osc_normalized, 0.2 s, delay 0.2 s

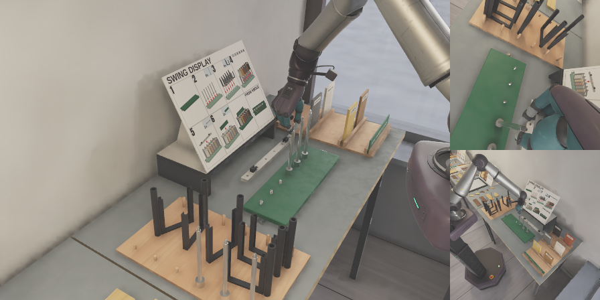R 413 -336 175, -19 -25 -95, 58 75 -31, 0, tips 14 37 124, 17 57 125, 6 44 64, -10 41 58, -22 41 52. Base. Camera 393 773 773, 17 -83 -53, -98 -21 1

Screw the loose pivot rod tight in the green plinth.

[0.000, -0.007, -0.001, -0.002, -0.002, -0.673, 1.00, 0.006, 0.005, 0.001, 0.000, 0.000, 0.000, 0.000, 0.000, 0.000, -0.006, 0.006, -0.006, -0.002, 0.006, -0.004, 0.000, 0.000, 0.000]
